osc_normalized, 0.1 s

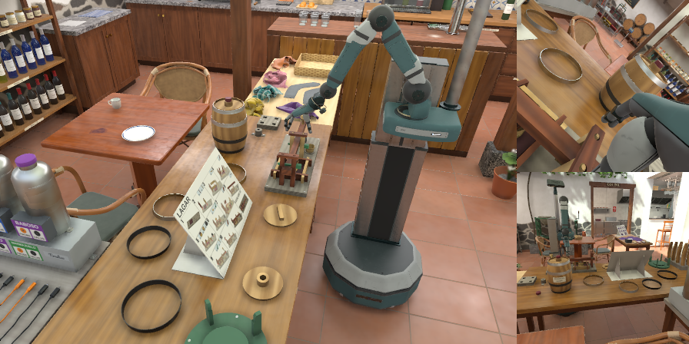R 103 -484 181, 0 -2 -100, 5 -100 2, 96, tips 15 -11 124, 21 100 126, 5 104 126. Base. Camera 1692 -230 1049, -79 -22 -57, -28 96 0

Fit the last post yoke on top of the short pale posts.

[0.001, -0.002, 0.016, 0.000, 0.000, 0.000, -1.00, 0.000, 0.000, 0.000, 0.000, 0.000, 0.000, 0.000, 0.000, 0.000, 0.000, 0.000, 0.000]
